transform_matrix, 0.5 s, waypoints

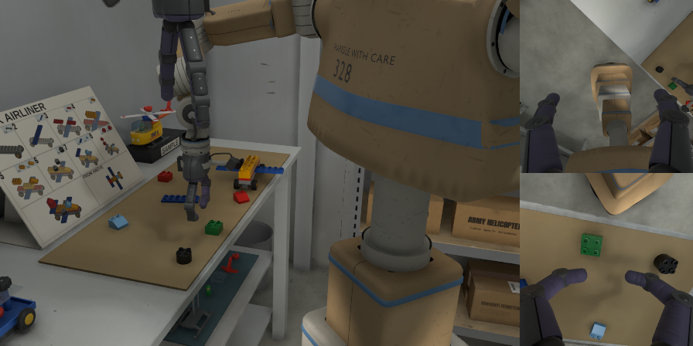R 285 -308 859, -1 -1 -100, 57 82 -1, 46, tips 0 -32 129, 0 31 130. L 408 46 1195, 0 0 -100, 0 -100 0, 126, tips 0 75 146, 0 -74 147. Base. Camera 564 601 1326, -39 -84 -36, -91 42 0
right matrix: -0.824 0.566 -0.005 0.285 0.566 0.824 -0.006 -0.308 0.001 -0.008 -1.000 0.859; gripper: 0.046; thumb: 0.000 -0.032 0.129; index: 0.000 0.031 0.130
left matrix: 1.000 -0.001 0.000 0.408 -0.001 -1.000 0.003 0.046 0.000 -0.003 -1.000 1.195; gripper: 0.126; thumb: 0.000 0.075 0.146; index: 0.000 -0.074 0.147
base: 0.000 0.000 0.000

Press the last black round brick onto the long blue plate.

right matrix: -0.831 0.556 -0.004 0.347 0.556 0.831 -0.001 -0.225 0.003 -0.003 -1.000 0.845
left matrix: 1.000 -0.001 -0.002 0.408 -0.001 -1.000 0.002 0.046 -0.002 -0.002 -1.000 1.195
